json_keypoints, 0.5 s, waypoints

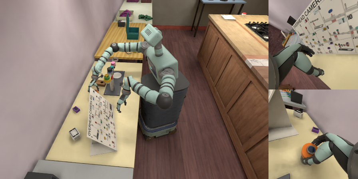R 662 -44 828, -15 39 -91, 93 38 0, 52, tips 13 7 105, 18 71 105, 3 71 105. L 476 297 939, -5 5 -100, -77 -64 1, 59, tips 13 -3 105, 18 -75 105, 3 -75 106. Base. Camera 571 947 1762, -20 -68 -70, -96 29 -1
{"right": {"points": [681.0, -90.7, 936.9, 629.2, -57.7, 827.7, 695.8, -30.6, 828.0], "thumb": [13.1, 6.6, 104.7], "index": [17.6, 71.2, 105.2], "middle": [3.0, 71.0, 105.2]}, "left": {"points": [482.7, 291.0, 1059.1, 445.5, 272.3, 939.8, 506.6, 322.5, 939.1], "thumb": [12.9, -3.4, 104.7], "index": [17.5, -75.0, 105.5], "middle": [3.4, -75.3, 105.7]}, "base": [0.0, 0.0, 0.000]}

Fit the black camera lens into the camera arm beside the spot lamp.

{"right": {"points": [674.1, -95.8, 990.6, 630.2, -60.1, 881.0, 683.2, -39.1, 881.5], "thumb": [13.8, 22.4, 103.6], "index": [17.4, 61.5, 104.6], "middle": [3.2, 64.5, 104.4]}, "left": {"points": [482.6, 290.8, 1059.1, 445.5, 272.1, 939.7, 506.9, 322.6, 939.2], "thumb": [12.9, -3.5, 104.7], "index": [17.5, -75.2, 105.5], "middle": [3.5, -75.5, 105.7]}}
